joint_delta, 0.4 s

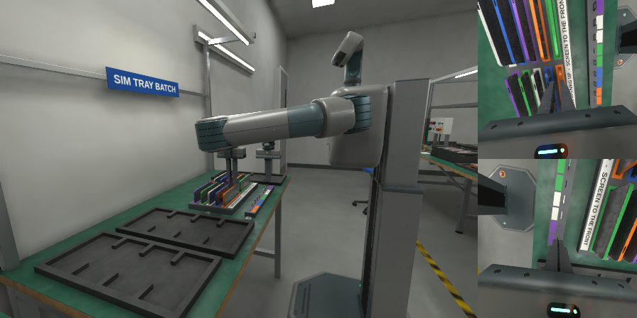R joints 86 32 -100 132 -101 83 11, 421 -106 861, 0 0 -100, 100 1 0, 2. L joints 83 31 -87 112 84 -92 -10, 543 108 897, 0 0 -100, -100 0 0, 14. Torso joints 683. Base. Camera 152 997 1193, 37 -91 -19, -93 -37 -2

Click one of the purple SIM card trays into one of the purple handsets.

R563488546366605520367498 L496499498497495502498500 T501 B500500500
